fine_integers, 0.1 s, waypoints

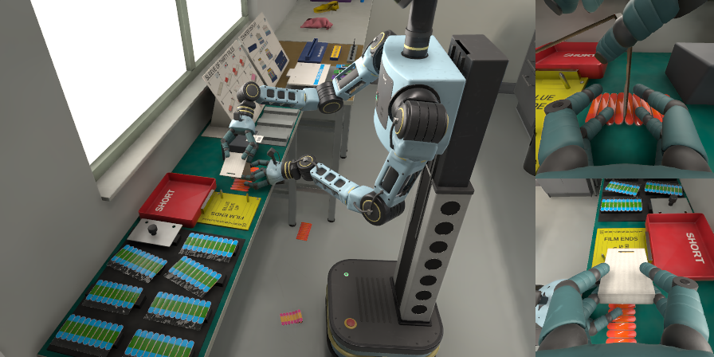R 553 -36 919, 12 73 -67, 99 -17 0, 38, tips 18 -27 131, 19 27 131, -19 39 131, -19 -35 132. L 526 -52 829, 95 -16 -27, -16 -99 0, 39, tips 19 18 131, 19 -37 131, -19 -24 131, -19 23 132. Base. Camera 335 1083 1675, 9 -79 -60, -100 -8 -3
55330,-3564,91900,-18895,-15975,-8373,3831,1826,-2730,13126,1857,2721,13086,-1857,3942,13129,-1857,-3464,13176,52566,-5221,82901,24211,-1959,18288,3898,1857,1849,13129,1857,-3669,13097,-1857,-2358,13091,-1857,2335,13236,0,0,0

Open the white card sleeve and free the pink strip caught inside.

55358,-3623,91962,-18894,-15956,-8351,3901,1821,-2735,13122,1857,2729,13080,-1857,3212,13131,-1857,-2523,13082,52609,-5168,82434,24399,-1990,18115,3963,1857,1919,13076,1857,-3632,13097,-1857,-2317,13124,-1857,2593,13330,5,-14,-1
